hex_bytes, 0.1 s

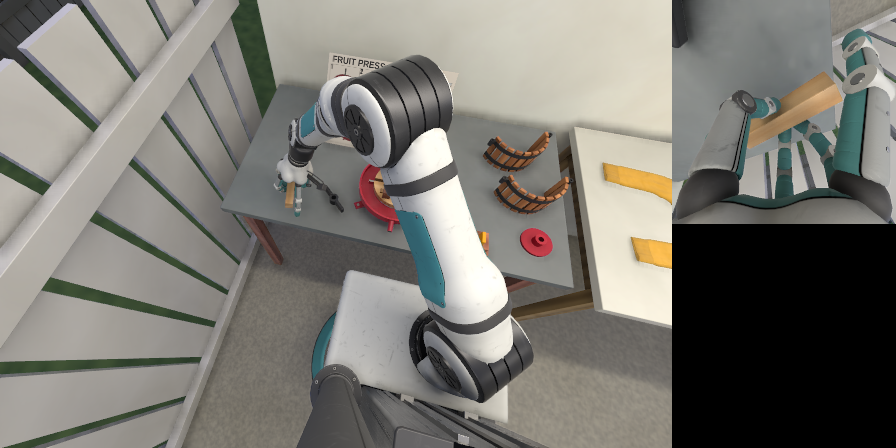R -148 768 493, -29 96 0, -96 -29 1, 22, tips 0 -20 146, 92 -30 144, 10 15 145, -10 15 145, -96 -31 142. Base. Camera 843, 0 91 42, 100 0 0

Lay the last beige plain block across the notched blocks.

800800800800800800F4B800800800800800800800800800800800800800800800800800800
